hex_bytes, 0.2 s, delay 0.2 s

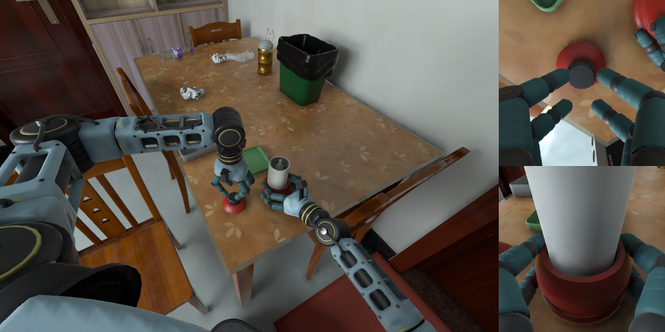R 84 542 408, -53 24 82, 84 0 54, 67, tips 19 -40 131, 19 43 131, -19 51 131, -19 -49 131. L -45 503 361, 0 100 0, 94 0 -34, 25, tips 19 22 130, 19 -19 129, -19 -18 129, -19 18 129. Base. Head 26 48. Camera 578, 0 74 67, 100 0 0

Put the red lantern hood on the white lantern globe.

8008008008008008008898008008008008008008008008008008008007FB7FF878800800800A99800800800800800800800800800800800800800800800800800
